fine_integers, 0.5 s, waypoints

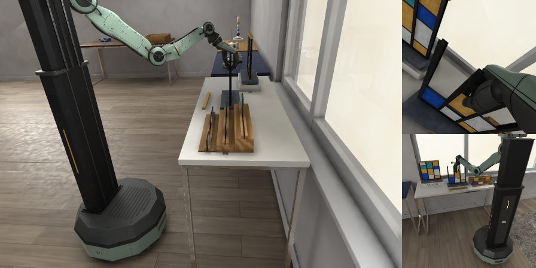R 670 465 1023, 5 0 -100, 98 17 5, 0, tips 20 47 149, 28 67 150, 6 66 149, -16 66 145. Base. Camera 876 -1089 1381, -23 86 -46, 97 23 -5
67031,46482,102343,20016,23721,501,45,2038,4724,14926,2771,6710,14985,550,6648,14939,-1642,6605,14470,0,0,0

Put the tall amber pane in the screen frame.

67031,46482,100543,20020,23750,470,249,2026,4603,14929,2753,6813,14985,538,6747,14940,-1642,6704,14469,1,0,-1
